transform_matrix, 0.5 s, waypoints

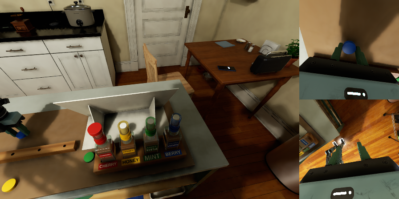R 361 -442 321, 0 0 -100, -17 -98 0, 49. L 477 589 50, -1 -1 -100, 15 -99 0, 40. Base. Head -1 45. Camera 166 -1 573, 71 -1 -71, -2 -100 0
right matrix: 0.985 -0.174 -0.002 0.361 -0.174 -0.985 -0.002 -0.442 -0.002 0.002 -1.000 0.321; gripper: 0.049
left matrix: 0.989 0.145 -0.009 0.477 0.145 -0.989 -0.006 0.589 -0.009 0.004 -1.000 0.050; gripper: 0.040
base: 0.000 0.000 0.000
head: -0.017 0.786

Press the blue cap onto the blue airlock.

right matrix: 0.985 -0.174 -0.002 0.360 -0.174 -0.985 -0.001 -0.442 -0.002 0.002 -1.000 0.321
left matrix: 0.988 0.154 -0.012 0.404 0.154 -0.988 -0.010 0.428 -0.013 0.008 -1.000 0.125; gripper: 0.026
